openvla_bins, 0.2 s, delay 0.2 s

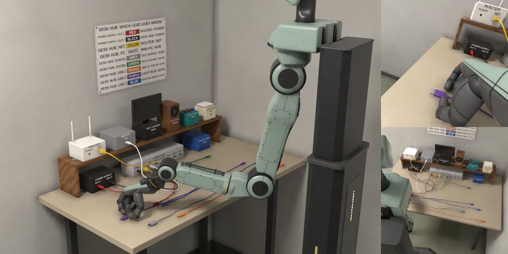R -244 346 2042, -27 96 5, -71 -23 67, 9, tips 22 36 129, 23 77 131, 8 52 89, -13 48 79. Base. Camera 1760, 0 -95 -32

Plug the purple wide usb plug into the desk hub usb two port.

128 129 128 128 128 128 22 128 127 128 128 128 128 128 128 128 128 128 128 128 128 128
